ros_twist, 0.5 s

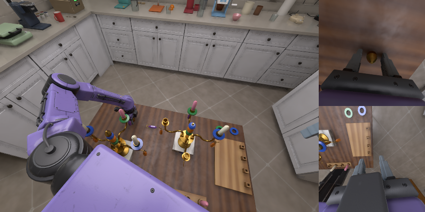R 520 -360 407, 0 0 -100, 39 -92 0, 41. L 413 421 15, 0 0 -100, 96 28 0, 52. Base. Head 29 54. Camera 114 35 810, 51 28 -81, 48 -88 0

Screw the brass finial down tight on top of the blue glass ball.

right_twist: {linear: {x: 0.000, y: 0.000, z: 0.000}, angular: {x: 0.00, y: 0.00, z: 0.00}}
right_gripper: {position: 0.041}
left_twist: {linear: {x: 0.000, y: 0.000, z: 0.000}, angular: {x: -0.01, y: 0.00, z: -0.01}}
left_gripper: {position: 0.000}
cmd_vel: {linear: {x: 0.000, y: 0.000}, angular: {z: 0.000}}
head: {pan: 0.00, tilt: 0.00}
